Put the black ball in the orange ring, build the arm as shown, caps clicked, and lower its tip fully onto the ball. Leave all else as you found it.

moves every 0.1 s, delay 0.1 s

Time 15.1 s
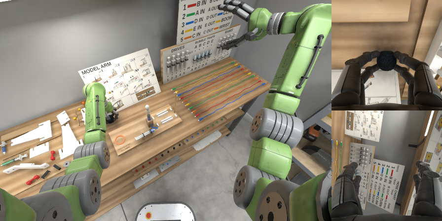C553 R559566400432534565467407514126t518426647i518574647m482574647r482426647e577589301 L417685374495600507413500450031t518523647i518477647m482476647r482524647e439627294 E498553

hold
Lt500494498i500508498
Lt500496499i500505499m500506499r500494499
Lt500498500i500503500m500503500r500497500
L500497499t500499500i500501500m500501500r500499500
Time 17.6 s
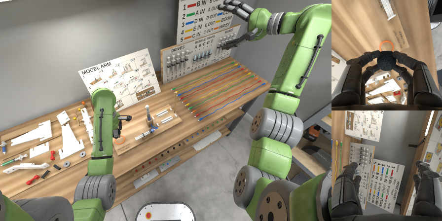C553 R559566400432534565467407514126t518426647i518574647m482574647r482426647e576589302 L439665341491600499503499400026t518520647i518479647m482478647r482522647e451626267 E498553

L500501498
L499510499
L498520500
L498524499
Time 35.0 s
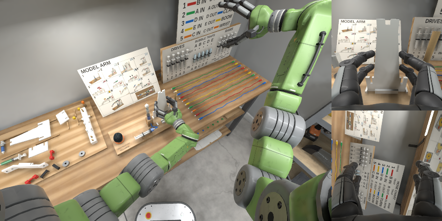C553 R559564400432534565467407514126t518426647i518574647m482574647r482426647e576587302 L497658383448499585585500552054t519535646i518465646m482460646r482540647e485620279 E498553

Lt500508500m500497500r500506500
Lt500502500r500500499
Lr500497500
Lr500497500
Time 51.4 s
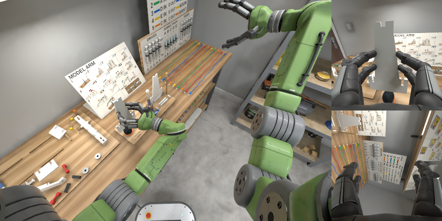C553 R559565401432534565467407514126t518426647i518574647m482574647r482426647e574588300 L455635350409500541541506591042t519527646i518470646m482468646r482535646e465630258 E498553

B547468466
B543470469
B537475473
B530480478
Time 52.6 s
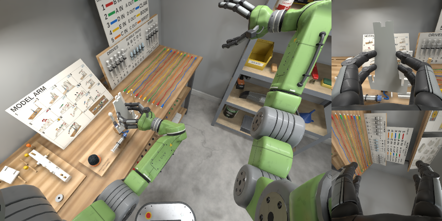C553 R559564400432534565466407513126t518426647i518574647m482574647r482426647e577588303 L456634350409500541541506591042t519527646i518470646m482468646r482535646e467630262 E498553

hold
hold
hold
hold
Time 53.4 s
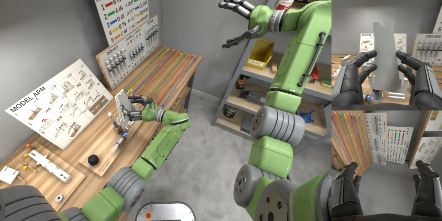C553 R559564400432534565467407514126t518426647i518574647m482574647r482426647e577588303 L459633361407503537537502593042t519527646i518470646m482468646r482535646e472627271 E498553

L493542523499503503500
L491537512499503502500
L493526505499502501500
L496514501
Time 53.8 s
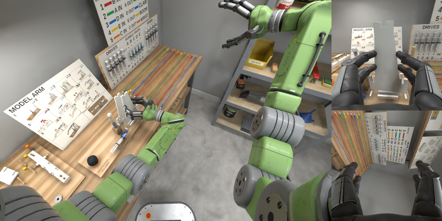C553 R559564400432534565467407514126t518426647i518574647m482574647r482426647e576588301 L456649369408500539539506592042t519527646i518470646m482468646r482535646e475625280 E498553

L499505500500501500500
L500502500
hold
hold
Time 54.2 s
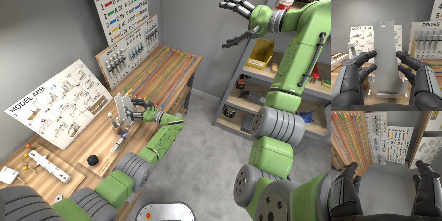C553 R559564400432534565467407514126t518426647i518574647m482574647r482426647e576588302 L456651370408499540540506591042t519527646i518470646m482468646r482535646e476626282 E498553

hold
hold
L499500499499499500500t500489497i500520494m500521495r500480496
L499502501498497502500t500487497i500522493m500522494r500478495
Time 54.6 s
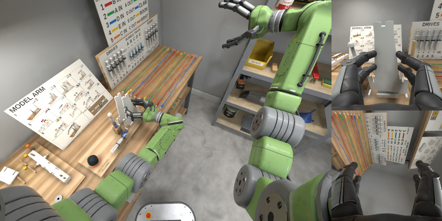C553 R559564400432534565467407514126t518426647i518574647m482574647r482426647e576588302 L456652370408500540540506591042t519527646i518470646m482468646r482535646e476626282 E498553

L500504503497495503500m500523494
L500505504497495502500m500523493
L500504504497495502500
L500502501497496501500
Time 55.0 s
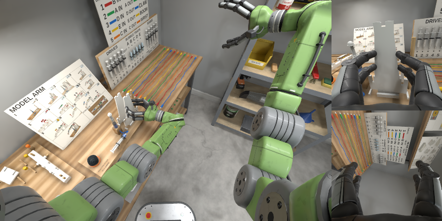C553 R559564400432534565467407514126t518426647i518574647m482574647r482426647e576588302 L456654372406498534533512594041t519527646i518470646m482468646r482535646e479623289 E498553

L502500497i500523493
L503501495
L503500496
L500500498500500500500
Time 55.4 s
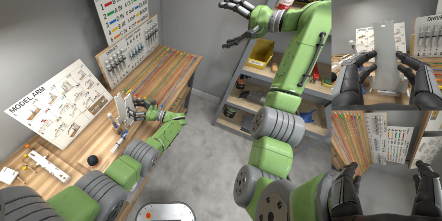C553 R559564400432534565467407514126t518426647i518574647m482574647r482426647e576588302 L457654371405497531531514594041t519527646i518470646m482468647r482535646e482620292 E498553

L496500500
L494500502t500492497i500521494m500501501r500486497
L494500501t500498499i500514496m500489504r500494499
L497500499t500500499i500511498m500486505r500498500
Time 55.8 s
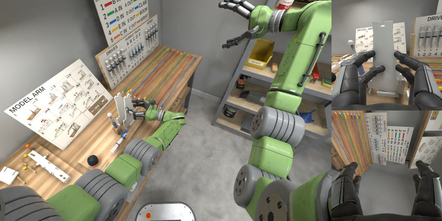C553 R559564400432534565467407514126t518426647i518574647m482574647r482426647e576588302 L456655372405497531531514594041t518523645i518466647m482488641r482529646e482620293 E498553

L501501497t500501500i500509498m500486504r500499500
L502501497t500502500i500507498m500488503r500501500
L501502498t500504502i500500501m500494502r500499501
L500502500t500504501i500498501
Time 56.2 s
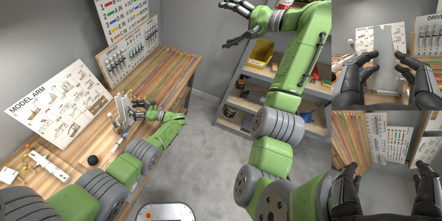C553 R559564400432534565467407514126t518426647i518574647m482574647r482426647e576588302 L457656372405497531531514594035t518525645i518474645m482474645r482529646e482620293 E498553

Lt500502501
hold
L499499498
hold
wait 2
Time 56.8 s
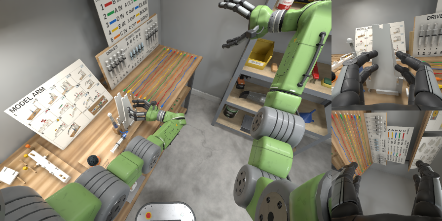C553 R559564400432534565467407514126t518426647i518574647m482574647r482426647e576588302 L457656372405497531531514594040t518528647i518472646m482472646r482528647e483619294 E498553

L499498498
L499498500
L500500501
L500501500502500499500
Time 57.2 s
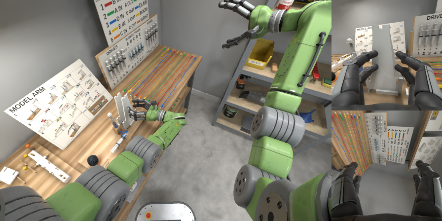C553 R559564400432534565467407514126t518426647i518574647m482574647r482426647e576588302 L457656373405497531531514594040t518528647i518472646m482472646r482528647e483619295 E498553

L498502497503500498500
L497502495503500498500
L496501493503500499500
L496501493503500499500
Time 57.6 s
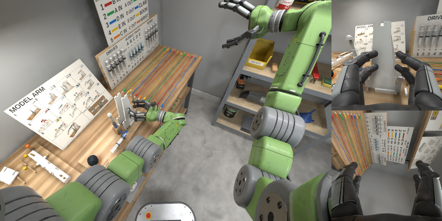C553 R559564400432534565467407514126t518426647i518574647m482574647r482426647e576588302 L457657372405498531531510595040t518528647i518472646m482472646r482528647e483619295 E498553

L497502496
L498502498
hold
hold
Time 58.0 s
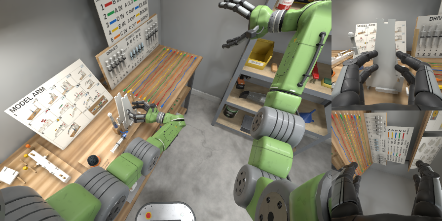C553 R559564400432534565467407514126t518426647i518574647m482574647r482426647e576588302 L456658371405498531531507595040t518528647i518472646m482472646r482528647e482620294 E498553

L499499498
hold
hold
hold
hold
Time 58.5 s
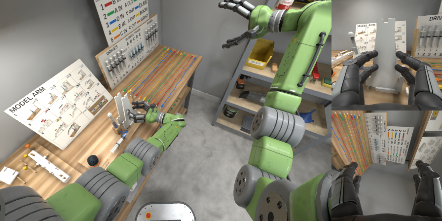C553 R559564400432534565467407514126t518426647i518574647m482574647r482426647e576588302 L457658371405498531531507595040t518528647i518472646m482472646r482528647e482620293 E498553

L498498498
hold
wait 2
Lt500504500i500496500m500496500r500504500
Lt500510500i500490500m500490500r500511500
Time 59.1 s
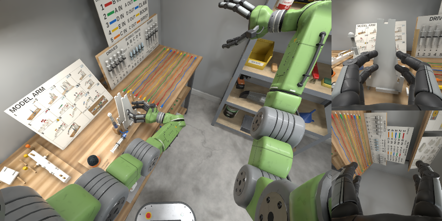C553 R559564400432534565467407514126t518426647i518574647m482574647r482426647e576588302 L456658371405498531531507595040t518528647i518472646m482472646r482528647e482621293 E498553

Lt500515500i500485500m500485500r500517500
Lt500513500i500486500m500486500
hold
hold
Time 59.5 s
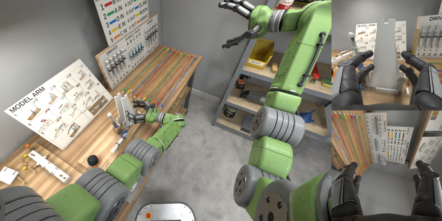C553 R559564400432534565467407514126t518426647i518574647m482574647r482426647e576588302 L456658371405498531531507595067t518542647i518459647m482459647r482542647e482621293 E498553

Lr500501500
hold
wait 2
L497498496498505497500
L495496493496510494500
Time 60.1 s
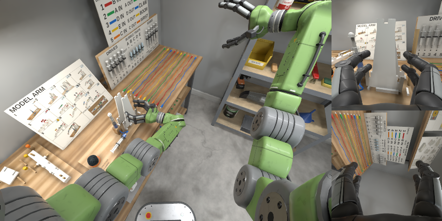C553 R559564400432534565467407514126t518426647i518574647m482574647r482426647e576588302 L456658371405499532532508595074t518545647i518455647m482455646r482545647e482621293 E498553

L492494492496511494500
L491494495498510496500
L490497500499506498500
L491499503
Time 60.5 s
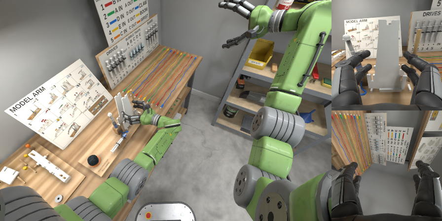C553 R559564400432534565467407513126t518426647i518574647m482574647r482426647e576588302 L454657370411508546546509588074t518545647i518455647m482455646r482545647e473627278 E498553

L494500503
hold
hold
L499499498
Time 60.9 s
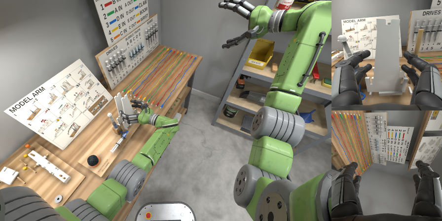C553 R559564400432534565467407514126t518426647i518574647m482574647r482426647e576588301 L452657370412508546547510588074t518545647i518455647m482455646r482545647e471627276 E498553

Lt500497500i500503500m500503500r500497500
Lt500492500i500509500m500509500r500492500
Lt500488500i500512500m500512500r500488500
Lt500488500i500512500m500512500r500488500
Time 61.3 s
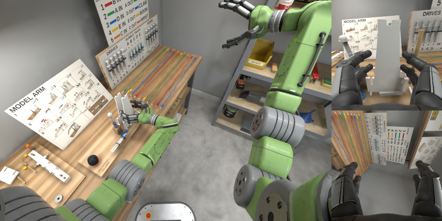C553 R559564400432534565467407514126t518426647i518574647m482574647r482426647e576588302 L452657370412508546547509588064t518540647i518460647m482460646r482541647e472627277 E498553

Lt500499500i500502500m500502500r500498500
Lt500499499i500504499m500507499r500494499
Lt500496498i500508498m500513497r500488497
Lt500493499i500510498m500514498r500486498
Lt500495499r500487498
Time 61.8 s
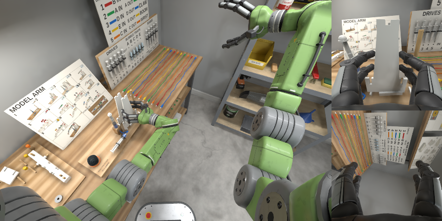C553 R559564400432534565467407514126t518426647i518574647m482574647r482426647e576588302 L452657370412508546547509588050t518533646i518467646m482463646r482537647e471627277 E498553

Lm500513498
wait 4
L499500499
L499501500
hold
L499500499
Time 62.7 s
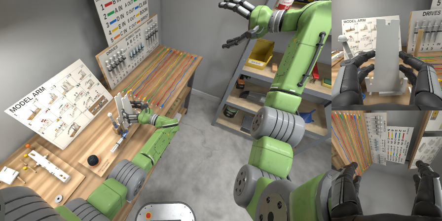C553 R559564400432534565467407514126t518426647i518574647m482574647r482426647e576588302 L452657371412508546547509588049t518533646i518468646m482464646r482537647e472627277 E498553

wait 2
L501500498501500501500
L503499497502501503500
L504499498502501504500
L504499500502500503500
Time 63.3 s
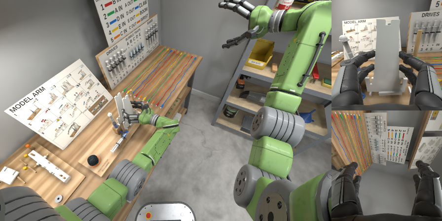C553 R559564400432534565467407514126t518426647i518574647m482574647r482426647e576588302 L453657370412506547547509588049t518533646i518468646m482464646r482537647e472628277 E498553

L504499502502500502500
L504499503502500501500
L503499503503500500500
L501499502504500499500
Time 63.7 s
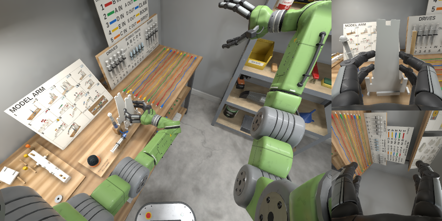C553 R559564400432534565467407514126t518426647i518574647m482574647r482426647e576588302 L455657371412501547547509588049t518533646i518468646m482464646r482537647e474627279 E498553

L499501499503500498500
L497503496503500498500
L497503495504500498500
L497503495503500498500
